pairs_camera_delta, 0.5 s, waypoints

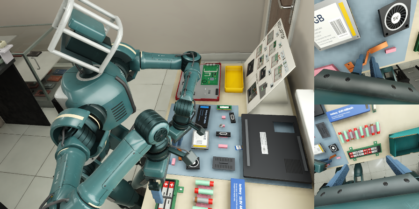R 17 203 700, 14 74 66, -21 67 -71, 110. L 81 169 1076, -8 74 66, -66 46 -60, 20. Base. Camera 866, -15 -74 -66

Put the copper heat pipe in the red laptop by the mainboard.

R: position x=+0 y=+0 z=+0 rotation rx=-0.1 ry=+0.3 rz=-0.3 | L: position x=+0 y=+5 z=+4 grip=-20
